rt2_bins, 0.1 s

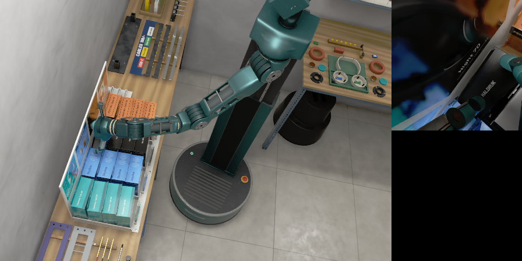R 478 -519 203, 1 -56 -83, -32 79 -53, 107, tips 0 35 135, 65 37 153, -65 38 152. Base. Camera 1097 6 1594, -52 -10 -85, -42 90 15

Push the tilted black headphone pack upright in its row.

0 126 127 129 129 130 128 70 128 128 128 128 128 128 128 128 128 128 128 128
